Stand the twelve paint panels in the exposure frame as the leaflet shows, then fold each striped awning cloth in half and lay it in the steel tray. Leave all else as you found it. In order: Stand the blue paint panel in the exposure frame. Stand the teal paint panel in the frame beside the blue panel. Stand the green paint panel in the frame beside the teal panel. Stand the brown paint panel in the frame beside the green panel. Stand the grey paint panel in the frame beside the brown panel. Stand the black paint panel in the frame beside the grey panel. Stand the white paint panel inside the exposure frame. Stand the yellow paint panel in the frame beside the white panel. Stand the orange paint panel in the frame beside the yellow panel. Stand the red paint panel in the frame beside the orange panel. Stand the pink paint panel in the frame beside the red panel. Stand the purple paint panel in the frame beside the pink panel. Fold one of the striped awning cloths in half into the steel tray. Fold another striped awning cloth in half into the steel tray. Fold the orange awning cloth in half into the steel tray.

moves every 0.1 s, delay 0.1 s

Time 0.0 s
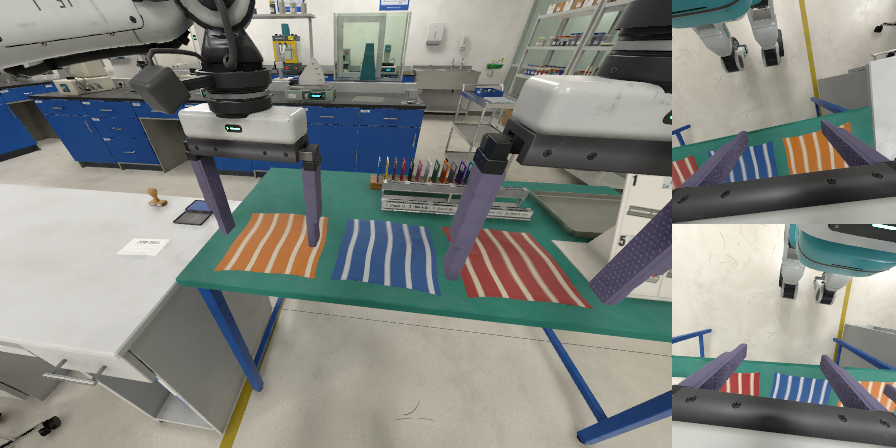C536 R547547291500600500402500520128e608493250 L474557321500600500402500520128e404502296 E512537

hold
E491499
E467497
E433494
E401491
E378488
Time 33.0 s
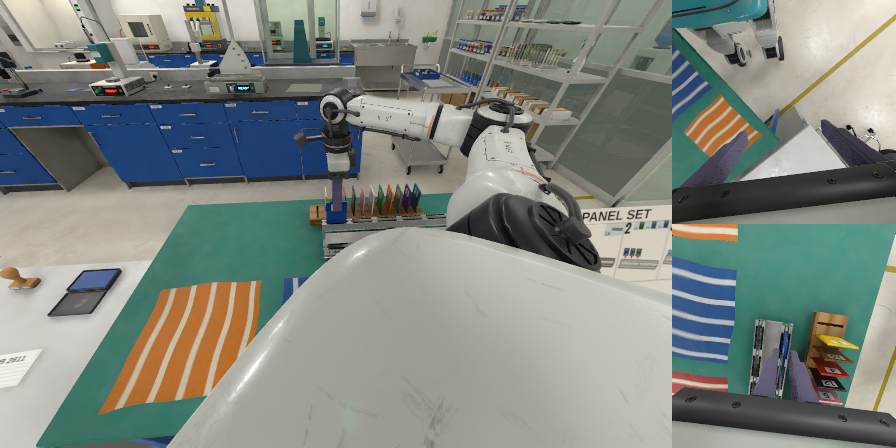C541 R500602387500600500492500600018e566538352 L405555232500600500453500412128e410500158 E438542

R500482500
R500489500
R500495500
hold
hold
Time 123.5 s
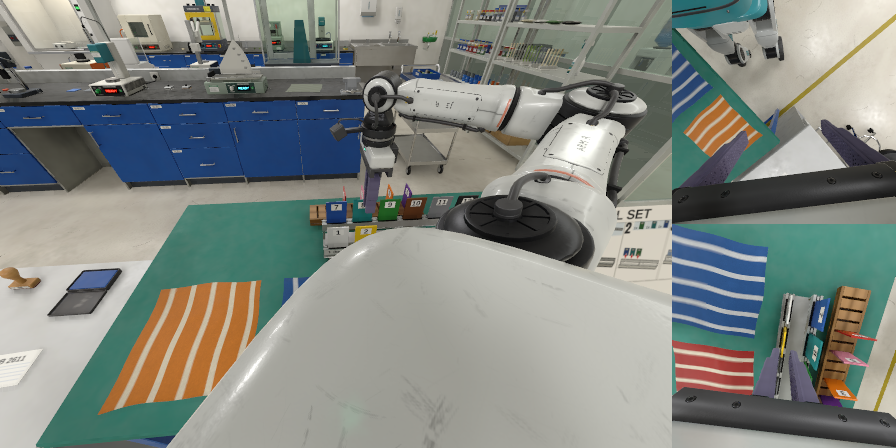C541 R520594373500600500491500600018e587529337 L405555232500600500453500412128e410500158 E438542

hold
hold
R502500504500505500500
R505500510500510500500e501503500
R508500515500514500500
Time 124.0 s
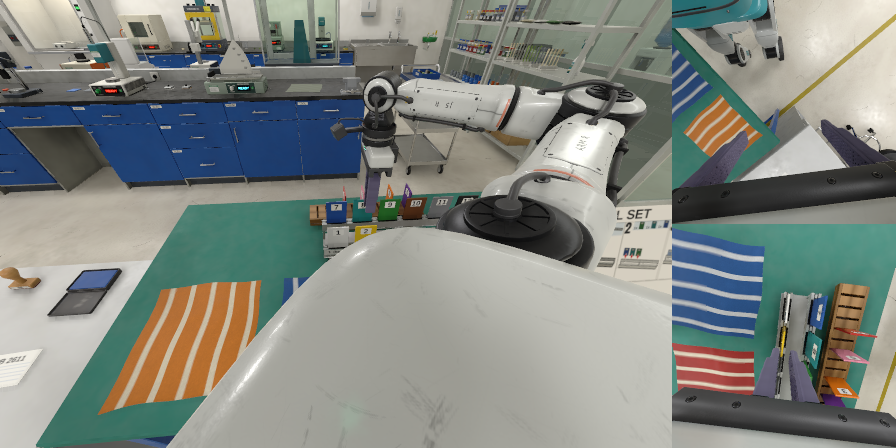C541 R521594374500600500497500600018e587529337 L405555232500600500453500412128e410500158 E438542

R509500517500517500500
R510500518500518500500
R510500518500518500500
R510500518500518500500
R510500518501518500500
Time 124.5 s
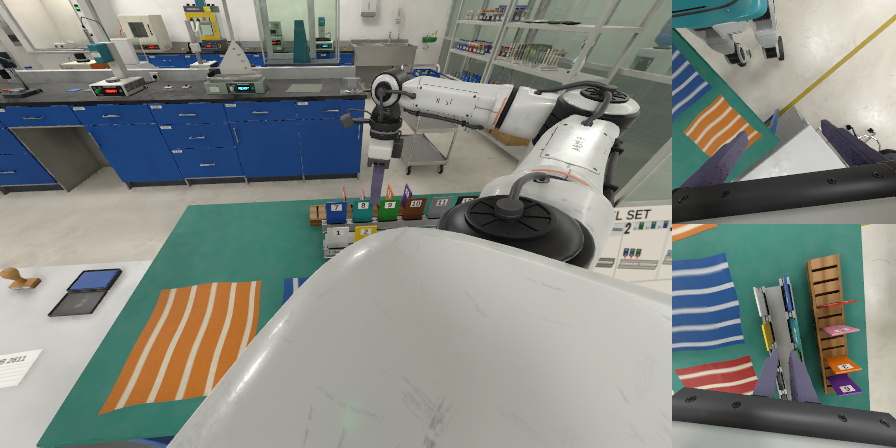C541 R526595383500600499529501596018e586530338 L405555232500600500453500412128e410500158 E438542

R510500518501518500500
R510500518500518500500
R510500518500518500500
R510500518501518499500e496503504
R510500518501518499500e495505505
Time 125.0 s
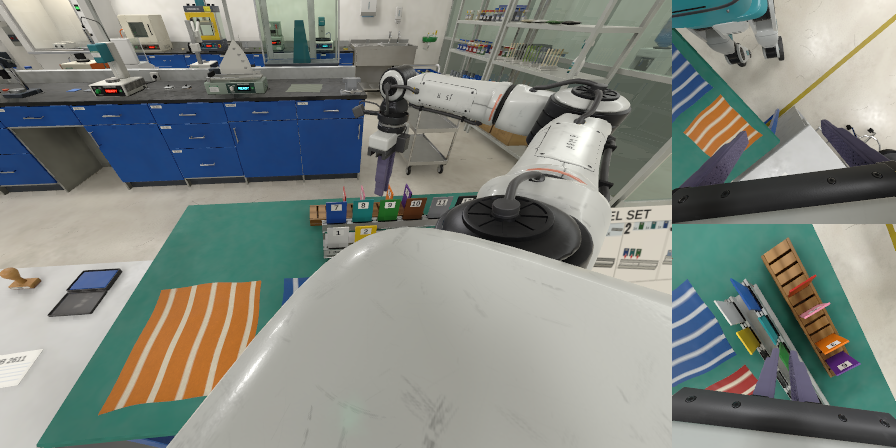C541 R532595393500600500560501580018e584529339 L405555232500600500453500412128e410500158 E438542

R509500518500518500500
R509500519500518500500
R510500519501518500500
R510500518501518500500
R510500518500518500500
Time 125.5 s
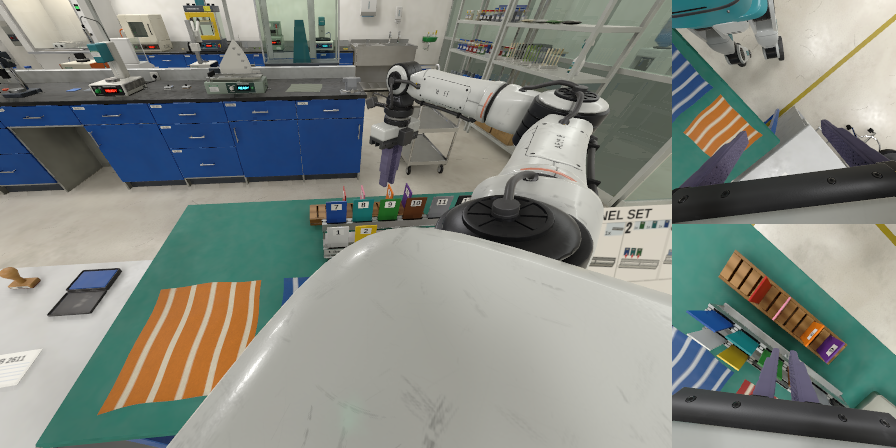C541 R538594404500600500586500552018e580531343 L405555232500600500453500412128e410500158 E438542

R510500518500518500500
R510500518501517500500
R510500518501518499500
R510501517500518499500
R509508516500515500500
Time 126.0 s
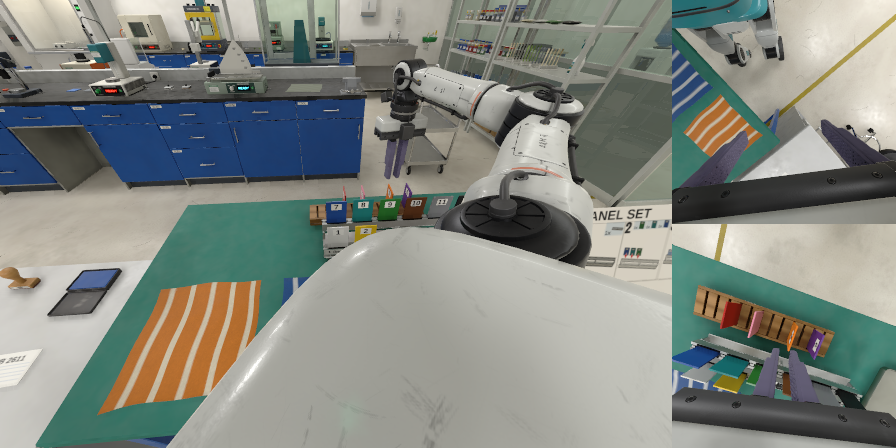C541 R543594413500600500597500523018e576532346 L405555232500600500453500412128e410500158 E438542

R507516513501512500500
R504522508501507500500
R501523503
R500521500
R500519500500500500500
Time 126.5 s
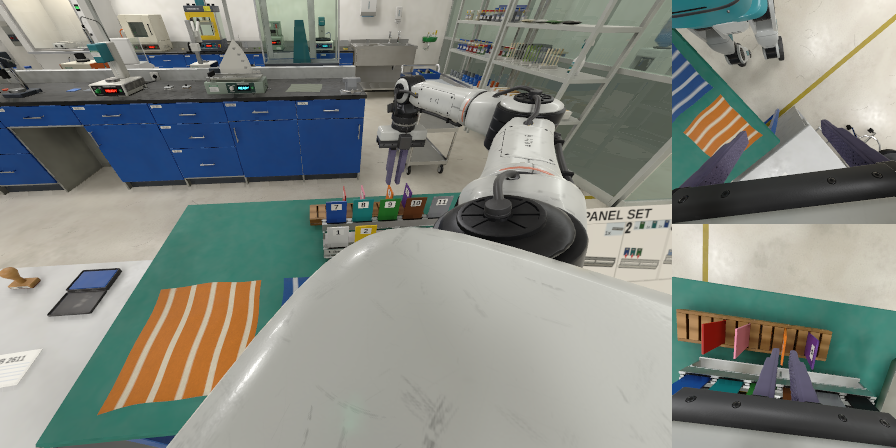C541 R545604418500600500600500508018e573533348 L405555232500600500453500412128e410500158 E438542

R500519500
R500519500
R500518500
R500517500
R500510500
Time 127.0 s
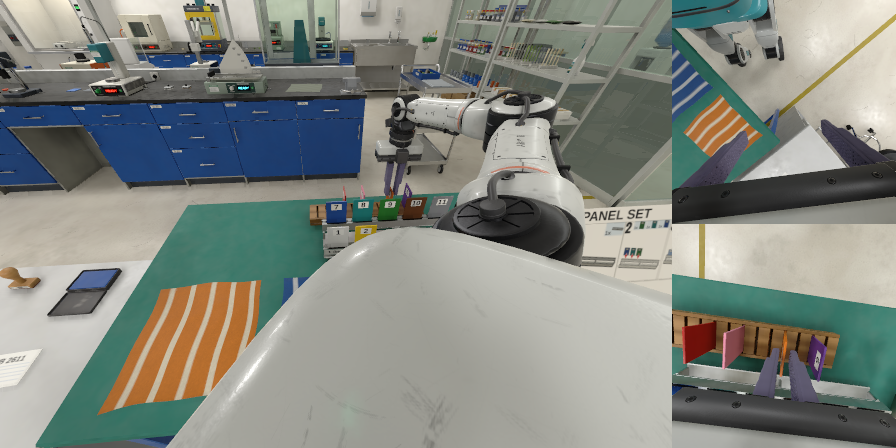C541 R545615418500600500600500508018e572534349 L405555232500600500453500412128e410500158 E438542

R500503500
R500500500
hold
R500500500500500500482
hold
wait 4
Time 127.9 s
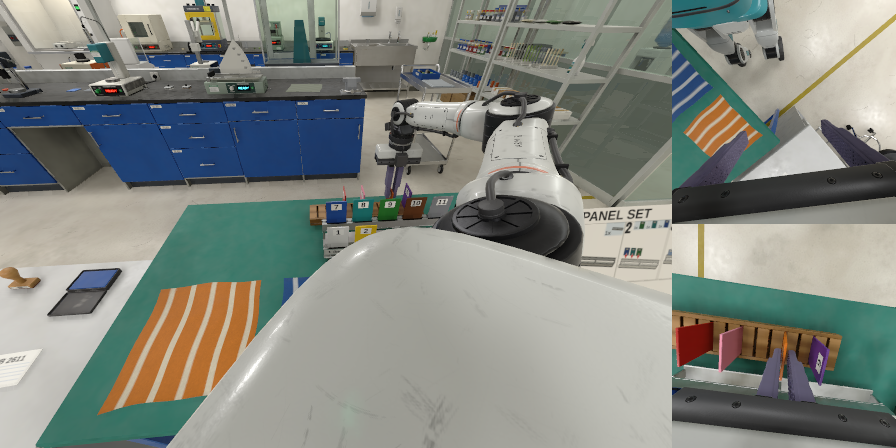C541 R545616418500600500600500508004e572534349 L405555232500600500453500412128e410500158 E438542

hold
hold
R500488500
R500475500
R500465500
R499459500
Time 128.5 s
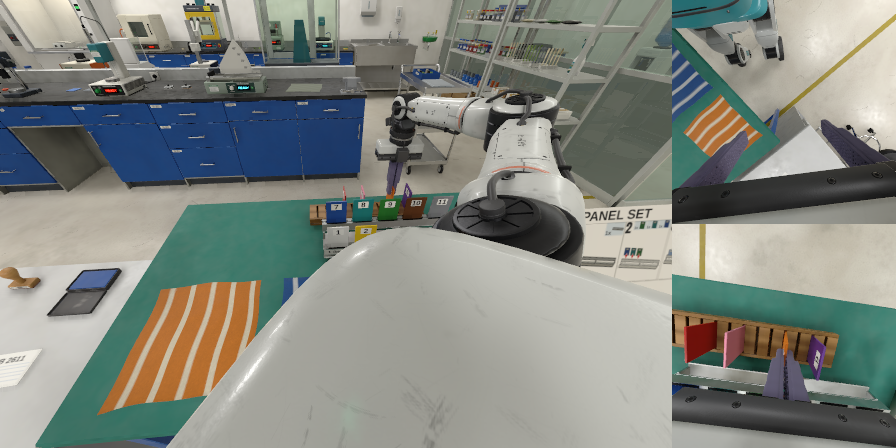C541 R545611418500600500600500508003e572534348 L405555232500600500453500412128e410500158 E438542

R500456500
R500455500
R500455500
R500458499500499499500
R499469494500494499500
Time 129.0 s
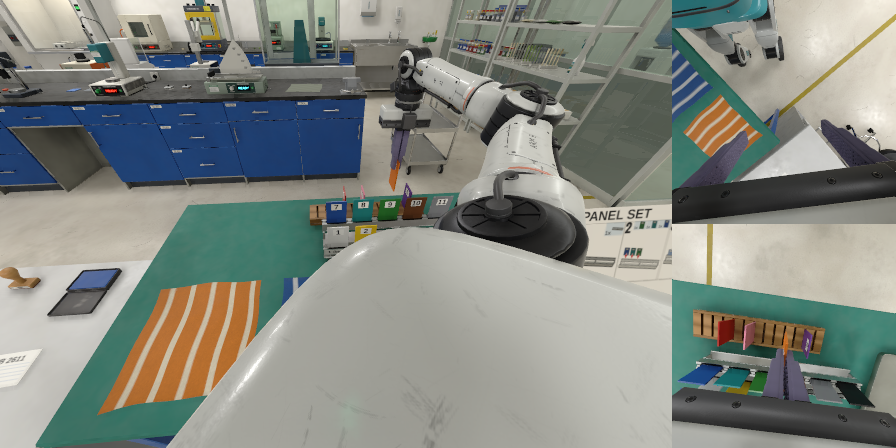C541 R545587418499600500600501508003e572533349 L405555232500600500453500412128e410500158 E438542

R499480489500489500500e505501499
R499490485500485500500
R498497483500483500500
R497501483499482500500
R497501483499482500500
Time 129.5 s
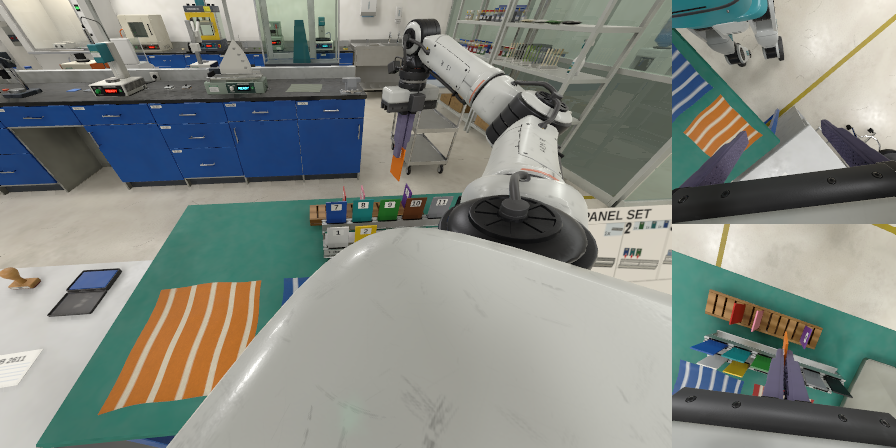C541 R544577412500600501596499529003e575533347 L405555232500600500453500412128e410500158 E438542

R498500482500482500500
R498499482500482500500
R498499483499482501500
R498500483499483500500
R497500482500483500500e510494491
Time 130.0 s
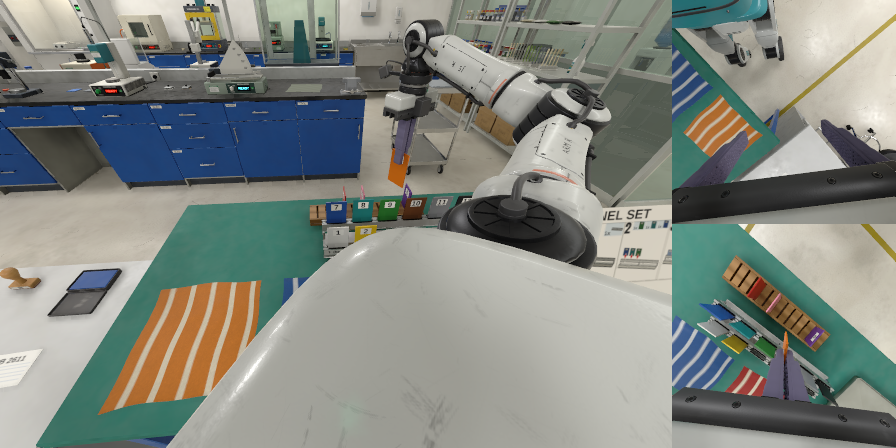C541 R543577402500600501580499560003e582531341 L405555232500600500453500412128e410500158 E438542

R498500482500482500500e512490487
R498500483499482500500e510488488
R498499483499482500500
R497499483500482501500
R498500482500482501500
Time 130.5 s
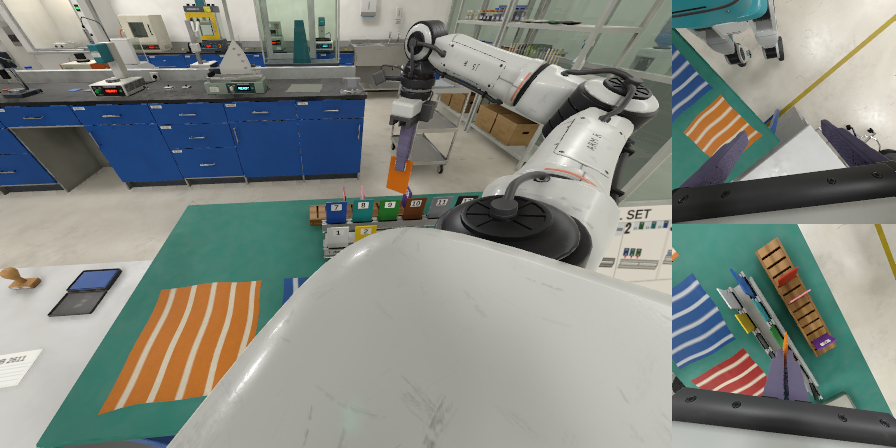C541 R542577393501600501555499584003e588527335 L405555232500600500453500412128e410500158 E438542

R498500482499482500500
R498500483499483500500
R498500483500483500500
R498500483500482500500e506492490
R498500483499482500500e506492490
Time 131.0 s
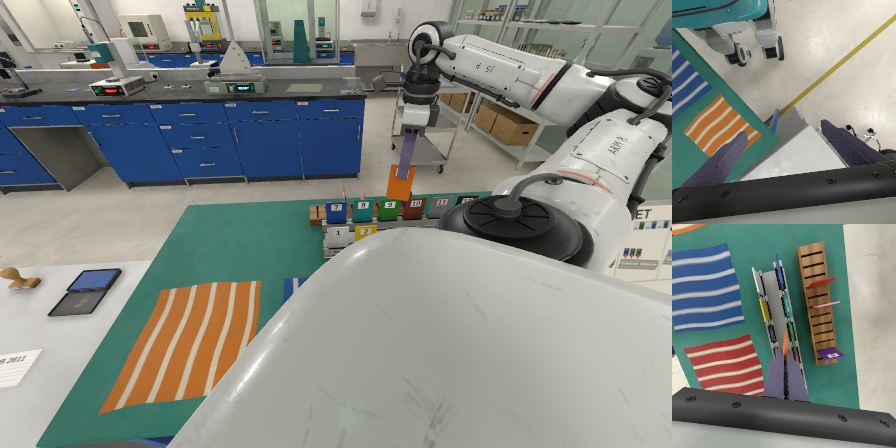C541 R541577383500600501524499597003e592526330 L405555232500600500453500412128e410500158 E438542

R498501483499483500500
R498508485500485500500
R499519488500488500500
R499531494
R499540499500498500500
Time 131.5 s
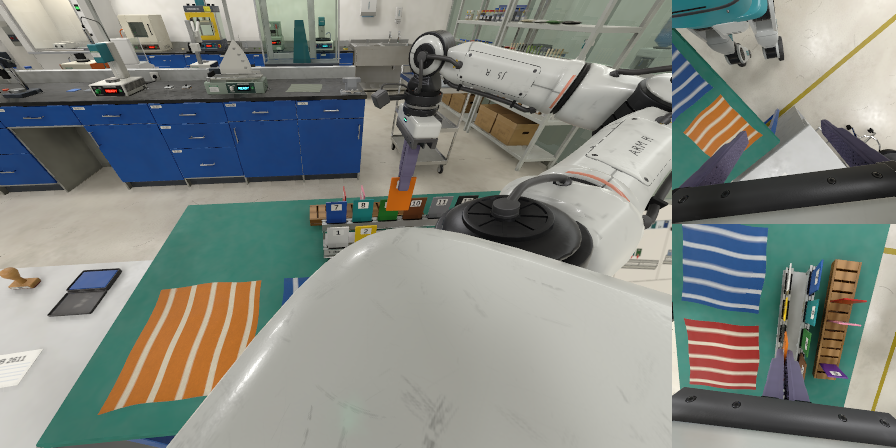C541 R540582375500600501494499600003e596524325 L405555232500600500453500412128e410500158 E438542

R500544500
R500543500e500504501
R501534500e499504502
R500524500e499502502
R500512500e499502502
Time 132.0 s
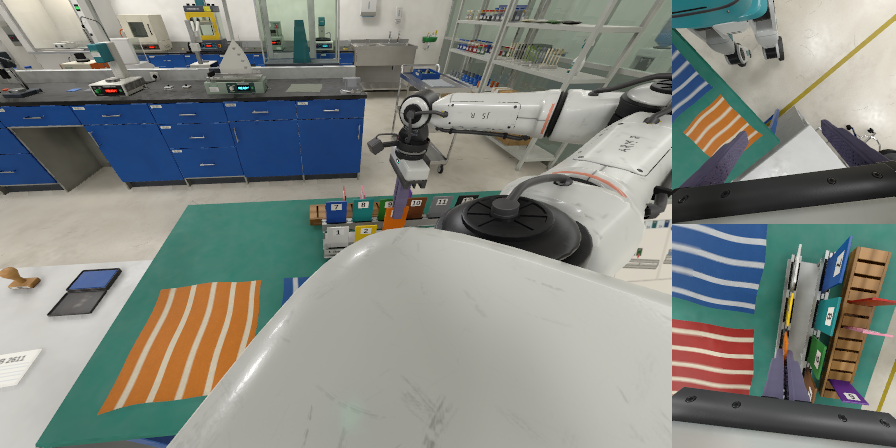C541 R540603374500600500492500600003e596525325 L405555232500600500453500411128e410500158 E438542

R500504500
hold
hold
hold
R500501500499500500500
R501504500
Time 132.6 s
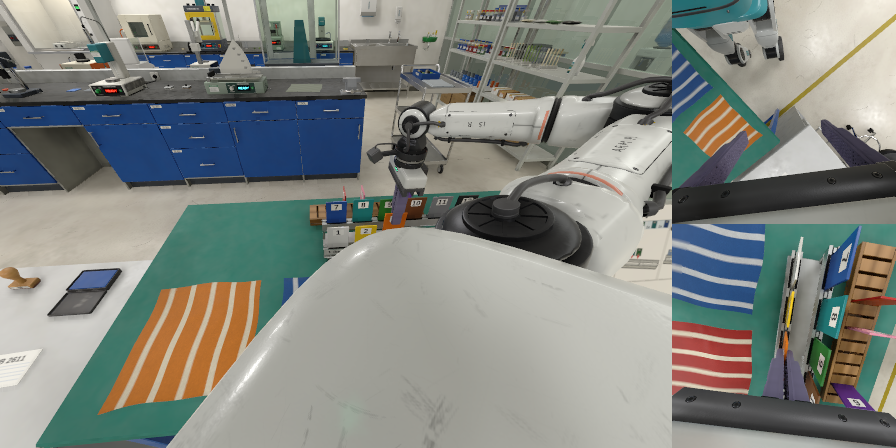C541 R540607374500600501492499600003e595525325 L405555232500600500453500412128e410500158 E438542

R501506500
R500505500
R500505500
R500506500
R500506500
